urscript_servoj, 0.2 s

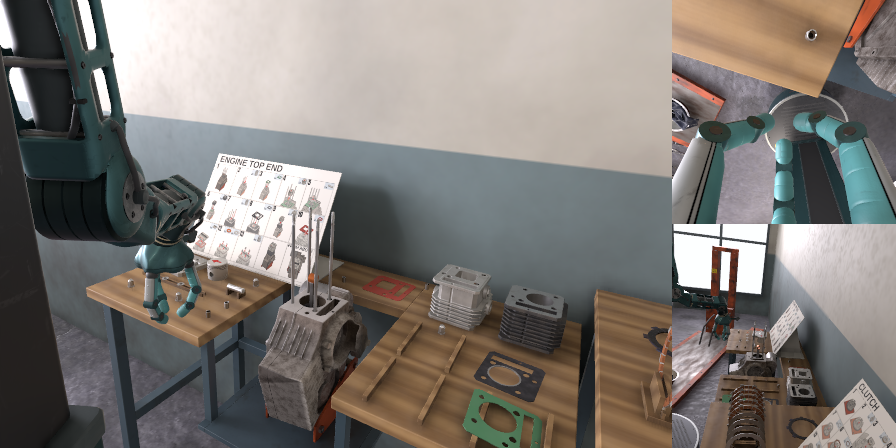R joints -4 3 78 34 -57 120, 429 76 61, 0 0 -100, -63 -78 0, 24, tips 0 -20 153, 18 10 153, -17 10 153. Torso joints 831. Base. Camera -265 -258 485, 95 4 -32, 6 -100 4
servoj([-0.0707, 0.0518, 1.3658, 0.5959, -0.9899, 2.0976])
rq_move(214)
set_thumb([0.000, -0.020, 0.153])
set_index([0.018, 0.010, 0.153])
set_middle([-0.017, 0.010, 0.153])
set_torso([0.831])
set_base([0.000, 0.000, 0.0000])

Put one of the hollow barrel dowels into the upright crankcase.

servoj([-0.0673, 0.0656, 1.3429, 0.6002, -0.9876, 2.0917])
set_base([0.009, 0.000, -0.0234])
